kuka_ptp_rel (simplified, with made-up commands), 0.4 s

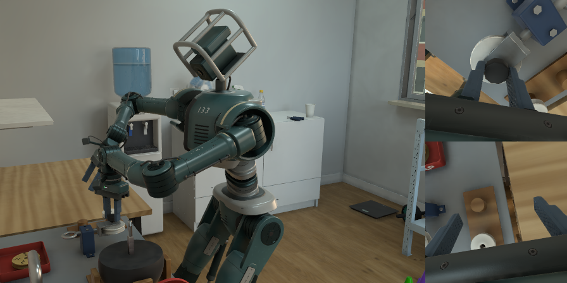R joints 93 64 -109 130 -132 66 76, 449 -240 161, 54 1 -84, 2 -100 0, 104. L joints 72 10 -86 92 -109 92 114, 414 -26 106, 2 0 -100, 55 -83 1, 32. Torso joints 392. Base. Camera 707 1333 679, -43 -88 -23, -90 44 1

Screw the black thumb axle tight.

R: PTP_REL {A1 -0.01, A2 0.04, A3 -0.01, A4 -0.02, A5 0.01, A6 -0.05, A7 -0.03}
L: PTP_REL {A1 3.32, A2 0.04, A3 -3.89, A4 -0.14, A5 3.18, A6 -3.11, A7 -47.41}
L: GRIP(19.5)
